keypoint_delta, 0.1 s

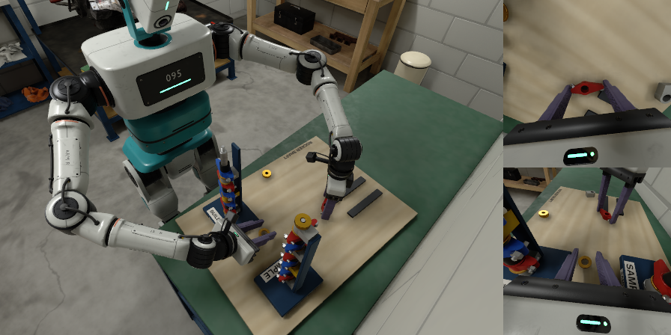R 47 795 431, 61 58 54, 66 0 -75, 43. L 250 808 529, 0 100 -1, 24 1 97, 79. Base. Camera 835, 0 76 65, 100 -1 0

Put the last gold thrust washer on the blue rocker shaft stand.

R500500500 L500488500498500490502500509 B500500500
